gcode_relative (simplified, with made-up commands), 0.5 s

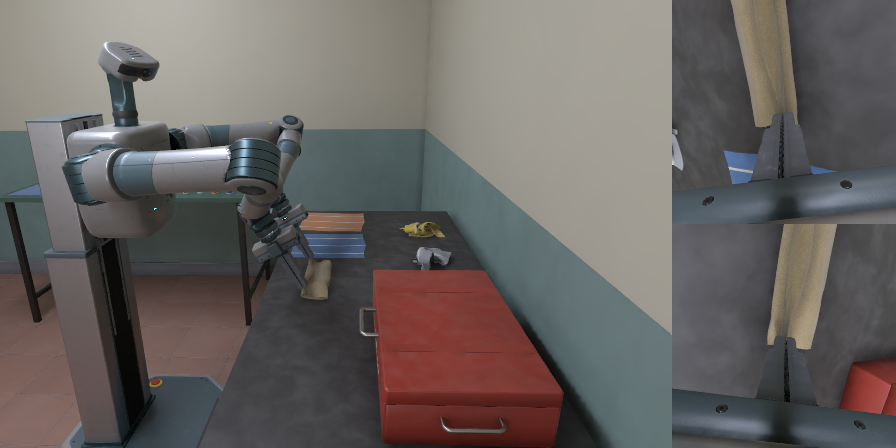R 536 -67 45, 48 5 -88, 88 0 48, 2. L 536 147 44, 48 -5 -88, -88 0 -48, 2. Base. Camera 685 -1274 625, -4 95 -31, 100 4 -1

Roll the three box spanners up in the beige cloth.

T1 G91 G1 X47.6 Y-0.6 Z28.2 A0.2 B12.5 C-0.2 S0.7
T2 G91 G1 X48.4 Y0.1 Z28.2 A0.1 B12.2 C0.0 S0.0
